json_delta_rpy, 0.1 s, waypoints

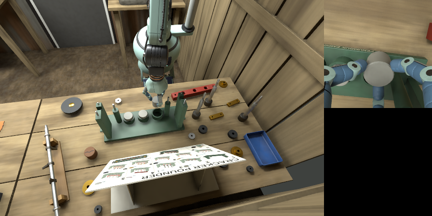R 422 -93 94, -1 0 -100, 36 93 0, 37, tips 0 -26 146, 23 14 146, -23 14 146. Base. Camera 872 -172 685, -55 13 -82, 18 98 4

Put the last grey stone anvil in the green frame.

{"arm": {"position": {"x": 25.4, "y": -2.0, "z": 4.2}, "rotation": {"roll": -0.1, "pitch": -0.4, "yaw": -1.0}, "grip": 0.16, "thumb": {"thumb_x": 0.0, "thumb_y": 20.8, "thumb_z": -9.0}, "index": {"index_x": -25.9, "index_y": -15.1, "index_z": -13.6}, "middle": {"middle_x": 25.6, "middle_y": -15.0, "middle_z": -14.6}}, "base": {"forward": -0.1, "left": -0.1, "turn_left": 0.0}}
